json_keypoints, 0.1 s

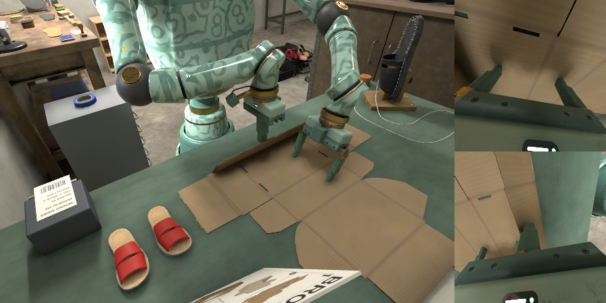R 426 -48 74, 1 -1 -100, -100 0 -1, 0. L 544 31 17, 0 -34 -94, 100 0 0, 110. Base. Camera 872 -437 502, -66 41 -63, 55 83 -5
{"right": {"points": [424.4, -47.4, 194.2, 435.8, -48.2, 74.3, 415.8, -48.2, 74.1]}, "left": {"points": [544.3, 72.4, 130.1, 609.3, 31.3, 17.4, 479.5, 31.3, 17.3]}, "base": [0.0, 0.0, 0.000]}

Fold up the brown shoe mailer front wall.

{"right": {"points": [441.0, -49.6, 183.8, 451.3, -50.4, 63.9, 431.3, -50.4, 63.8]}, "left": {"points": [543.3, 71.4, 119.9, 608.1, 30.6, 6.9, 478.1, 30.9, 7.1]}}
